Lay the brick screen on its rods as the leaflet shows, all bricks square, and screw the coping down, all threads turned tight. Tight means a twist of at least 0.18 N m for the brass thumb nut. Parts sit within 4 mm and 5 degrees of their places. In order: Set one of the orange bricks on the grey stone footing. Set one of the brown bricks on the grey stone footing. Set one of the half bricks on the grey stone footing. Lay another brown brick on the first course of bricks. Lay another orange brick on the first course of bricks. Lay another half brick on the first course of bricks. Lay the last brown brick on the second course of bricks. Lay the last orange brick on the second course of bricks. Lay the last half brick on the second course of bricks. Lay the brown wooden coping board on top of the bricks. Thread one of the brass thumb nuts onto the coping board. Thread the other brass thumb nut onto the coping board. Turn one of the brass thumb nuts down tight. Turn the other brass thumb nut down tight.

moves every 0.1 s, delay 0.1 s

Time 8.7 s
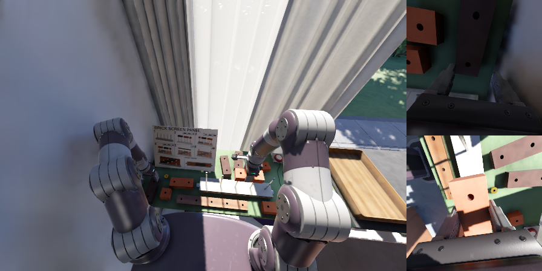C548 R559676336499600500509500600055e557556304 L421706347500600501401500515073e430582327

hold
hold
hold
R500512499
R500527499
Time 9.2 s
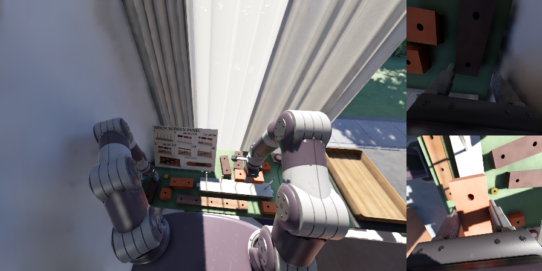C548 R559677336499600501509499600055e558557305 L421706347500600501401500515073e430582327

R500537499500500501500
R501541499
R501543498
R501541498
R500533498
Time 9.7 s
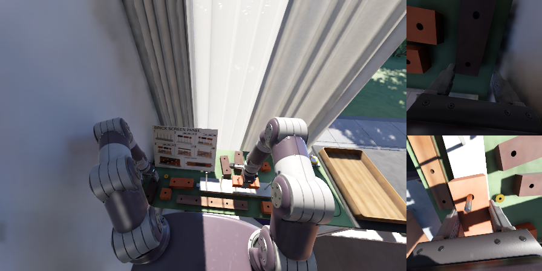C548 R559698336499600500509500600055e559573316 L421706347500600501401500515073e430582327

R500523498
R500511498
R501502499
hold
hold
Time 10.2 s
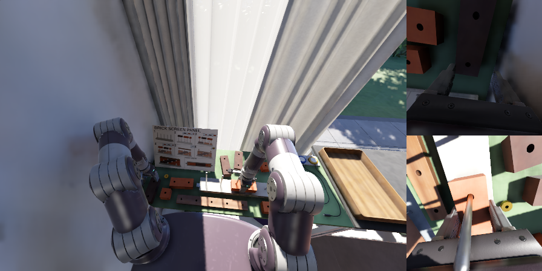C548 R559709336499600501509499600055e560584321 L422706347500600501401500515073e430582327

L501491494
L502483487500500501496
L503481476
L503485467
L503496468
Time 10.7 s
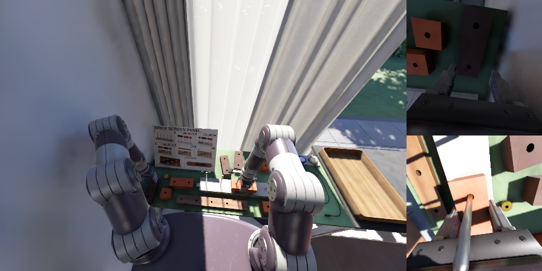C548 R559709336499600501509499600055e560584321 L422701342499600501401499515069e431576323

L503509475
L502525485
L500535493
L500534498500501500500
L500526499
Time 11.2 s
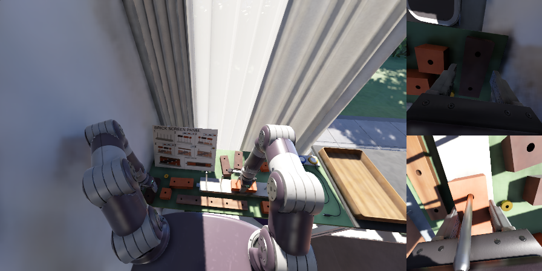C548 R559709336499600501509499600055e560584321 L423709331500600501401499515069e427583323

L501513499
hold
hold
L500499499
hold
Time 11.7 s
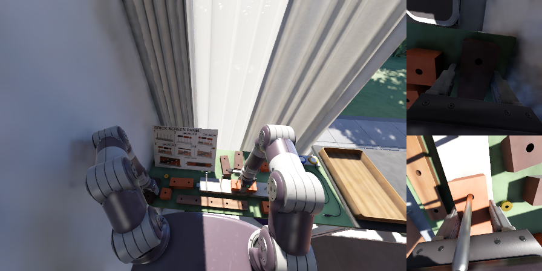C548 R559709336499600501509499600055e560584321 L423717331499600501401499516069e426590325

hold
R500501499500499500513 L500499499500500500460
L500499499500500500460
L501499500500500500460
L501499500500500500490
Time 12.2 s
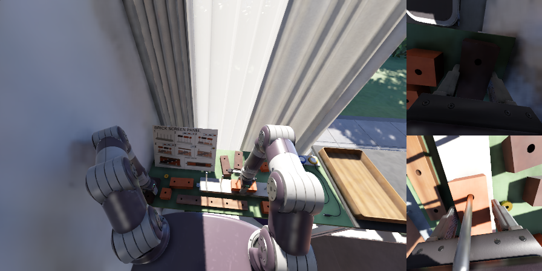C548 R559709336499600501508499600068e560584321 L423717331499600501401499516055e426590325

R500497499 L501496500500500500490
R501485499 L502484500500499500490
R501471499500501500500 L505468500500498500500
R501456498 L516454500500493500500e523458484
R501445498 L529447501500486500500
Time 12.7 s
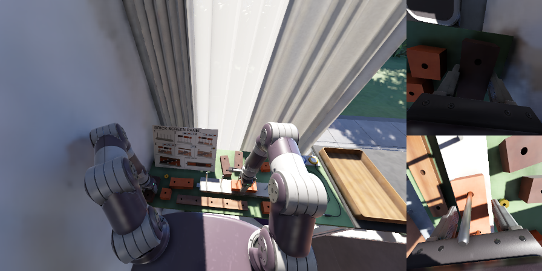C548 R559703336499600501509499600068e560578318 L424711331499600501401499514055e428583323

R502440498 L543450503500480500500e544457484
R503442500500502501500 L552458504500476500500
R509452506501507506500 L557463505500474500500
R516464513501515512500 L558464505500473500500
R527480522504525518500 L558464505500473499500
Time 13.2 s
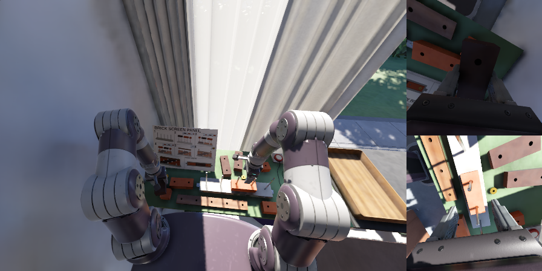C547 R560677337498600502511498599068e560556304 L443689333499600501402499482055e450562315

R537495531508534521500 L558464505501473499500
R544511534509537518500 L559465505501473499500
R545522533507536511500 L559467505500473499500
R544531531505535505500 L560472505500472499500
R542536529502534501500 L562477506500471499500
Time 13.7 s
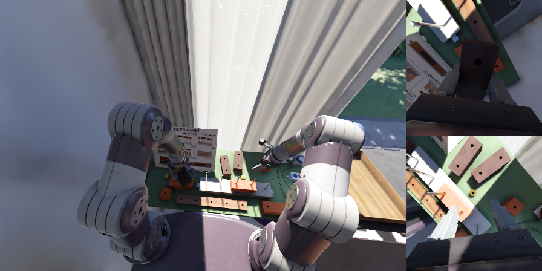C548 R579675353473594523566500575068e578563305 L477669336499600501426500433055e468551304

R541538527501533499500 L564485506501470499500
R541538527501533498500 L564491506501469499500
R539538524501531499500 L561495505501471499500
R534537521501527499500 L554497505501474499500
R522533513500517499500 L538504503500482499500
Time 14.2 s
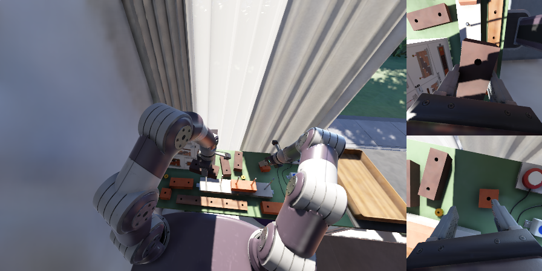C548 R599693367488593535595501530068e589583314 L507663339499600500467500405055e484552302

R510526506500508499500 L521508501500490499500
R502514502501503498500 L507506500
hold
hold
hold
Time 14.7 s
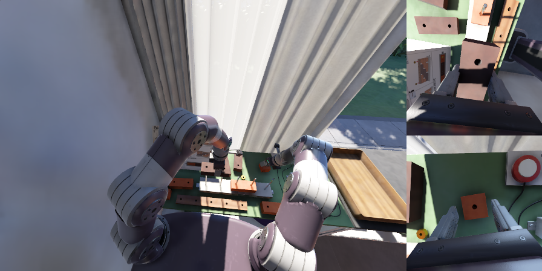C548 R607706372497593537600500509068e591594317 L521666340500600500490500401055e491557304

hold
hold
hold
R498499499
hold
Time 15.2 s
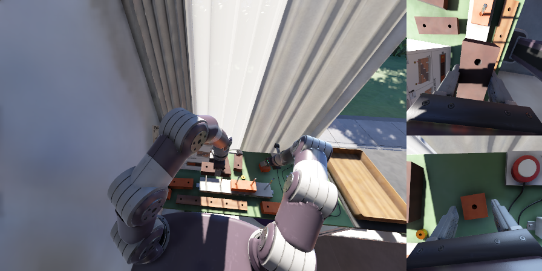C548 R607706372497593537600499509068e591594317 L522666340500600500490500401055e491557304

L498498499
L498498499
hold
L499500499
L499506498500500499500
L499511498
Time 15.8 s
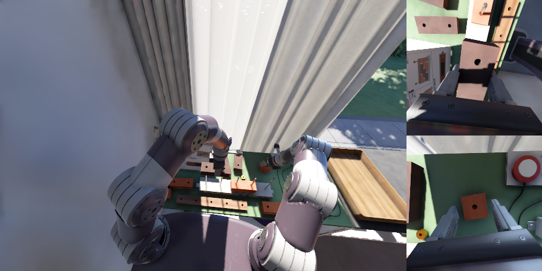C548 R607706372497593537600499509068e591594317 L521666340500600500490500401055e491557304

L499512499
L499511500
L499511499
L498511498
L498510498
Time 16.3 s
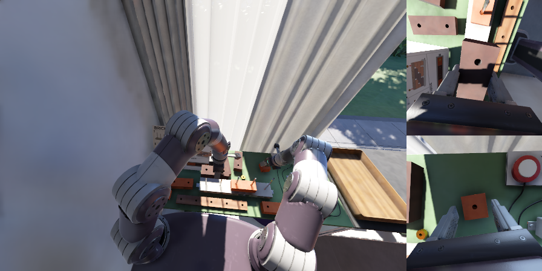C548 R607707372497593537600499509068e591594317 L522674340501600500490500401055e493561307

L499507499
hold
L499498499
hold
hold
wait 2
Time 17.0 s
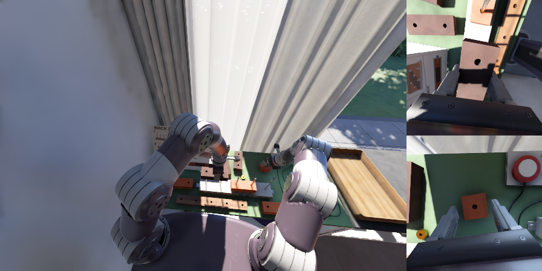C548 R607706372497593537600499509068e591594317 L521678340501600500490500401055e494564308

L498497499
hold
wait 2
L499511499
L499526499
L498537499
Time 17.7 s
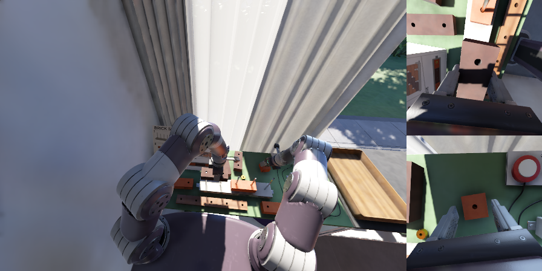C548 R607706372497593537600499509068e591594318 L521682340501600500490500401055e495565309

R499500499 L499541499
R499509499 L499543499
R499518498 L498542499501500499500
R499521498 L498534499
R499519498500501500500 L498524498
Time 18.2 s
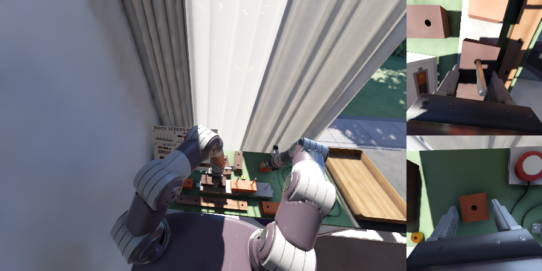C548 R607712372497593537600499509068e591598318 L521705340501600500490500401055e501582317

R498511498 L499511499
L499502498
R499499499
hold
R499499499
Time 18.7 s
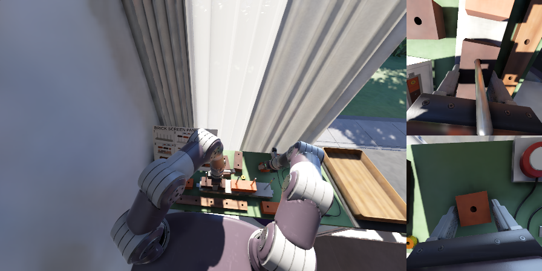C548 R607716372498593537600499508068e591603318 L521709340501600500490501401055e502588318

hold
hold
hold
R498498499
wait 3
R499498498500500500460 L499501500500500500513
R499498498500500500460
